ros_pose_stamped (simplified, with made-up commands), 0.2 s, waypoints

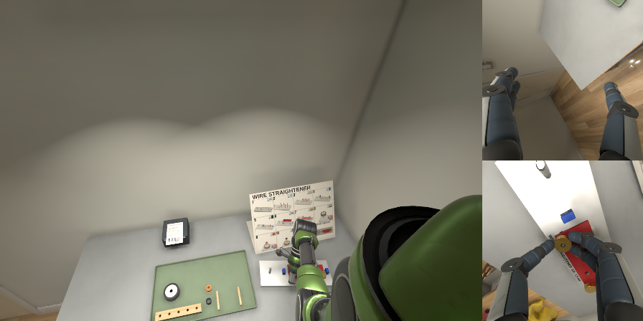R 370 -454 859, 0 0 -100, 60 -80 0, 21, tips 0 -21 145, 12 17 147, -12 17 147. L 401 277 1104, 73 13 -67, -66 -12 -74, 126, tips 0 75 145, 12 -74 147, -12 -74 147. Base. Camera 106 -44 1838, 67 -39 -63, -51 -86 0
right_pose: {position: {x: 0.3698, y: -0.4535, z: 0.8594}, orientation: {x: 0.948, y: 0.318, z: -0.002, w: 0.000}}
right_gripper: {position: 0.0207}
right_thumb: {thumb_x: 0.0000, thumb_y: -0.0209, thumb_z: 0.1455}
right_index: {index_x: 0.0115, index_y: 0.0170, index_z: 0.1469}
right_middle: {middle_x: -0.0115, middle_y: 0.0168, middle_z: 0.1471}
left_pose: {position: {x: 0.4014, y: 0.2769, z: 1.1038}, orientation: {x: -0.700, y: 0.589, z: -0.261, w: 0.309}}
left_gripper: {position: 0.1261}
left_thumb: {thumb_x: 0.0000, thumb_y: 0.0752, thumb_z: 0.1454}
left_index: {index_x: 0.0115, index_y: -0.0741, index_z: 0.1465}
left_middle: {middle_x: -0.0115, middle_y: -0.0741, middle_z: 0.1465}
base: {forward: 0.0000, left: 0.0000, turn_left: 0.000}

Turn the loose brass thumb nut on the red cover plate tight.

right_pose: {position: {x: 0.3693, y: -0.4533, z: 0.8584}, orientation: {x: 0.986, y: 0.166, z: -0.003, w: 0.003}}
right_gripper: {position: 0.0039}
right_thumb: {thumb_x: 0.0000, thumb_y: -0.0112, thumb_z: 0.1424}
right_index: {index_x: 0.0115, index_y: 0.0110, index_z: 0.1443}
right_middle: {middle_x: -0.0115, middle_y: 0.0119, middle_z: 0.1445}
left_pose: {position: {x: 0.4013, y: 0.2767, z: 1.1039}, orientation: {x: -0.700, y: 0.588, z: -0.262, w: 0.309}}
base: {forward: 0.0000, left: -0.0002, turn_left: 0.000}
